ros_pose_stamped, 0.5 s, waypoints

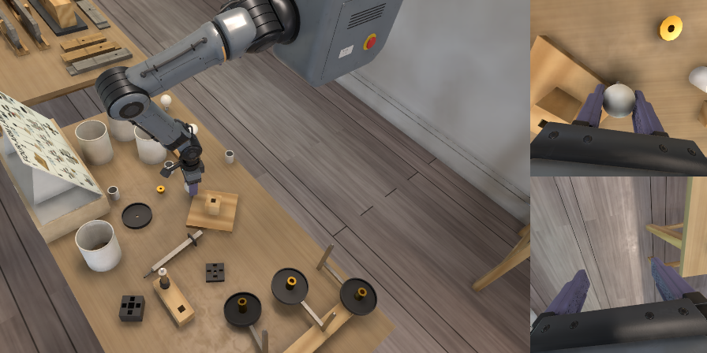R 529 -71 200, 0 0 -100, 0 100 0, 94. L 134 381 54, 0 0 -100, 96 -26 0, 43. Base. Camera -572 801 1145, 42 -48 -77, -64 -76 12
right_pose: {position: {x: 0.5292, y: -0.0709, z: 0.1997}, orientation: {x: 0.000, y: 1.000, z: 0.000, w: 0.000}}
right_gripper: {position: 0.0940}
left_pose: {position: {x: 0.1340, y: 0.3807, z: 0.0545}, orientation: {x: -0.795, y: -0.607, z: 0.001, w: 0.000}}
left_gripper: {position: 0.0430}
base: {forward: 0.0000, left: 0.0000, turn_left: 0.000}

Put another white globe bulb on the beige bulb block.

right_pose: {position: {x: 0.5293, y: -0.0709, z: 0.1999}, orientation: {x: 0.000, y: 1.000, z: 0.000, w: 0.000}}
left_pose: {position: {x: 0.1858, y: 0.3525, z: 0.1000}, orientation: {x: -0.719, y: -0.695, z: 0.000, w: 0.000}}
left_gripper: {position: 0.0330}
base: {forward: -0.0001, left: 0.0000, turn_left: 0.000}
